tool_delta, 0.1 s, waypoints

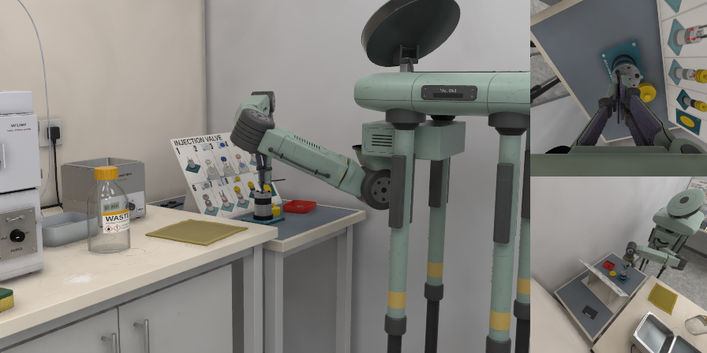R 3 337 1970, 4 100 3, -57 0 82, 3. Base. Camera 477, 0 16 99, 100 0 0

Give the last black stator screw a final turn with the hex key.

R500500501500500501497 B499500500
